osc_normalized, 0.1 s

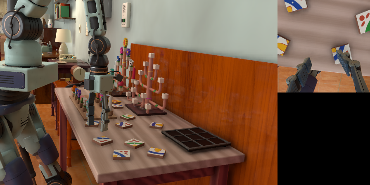R 337 -54 56, 0 0 -100, 77 -64 0, 70. Camera 569 -1005 379, -9 98 -20, 99 10 6

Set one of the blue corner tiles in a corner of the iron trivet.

[0.010, -0.022, -0.001, 0.000, 0.000, 0.000, -0.01]
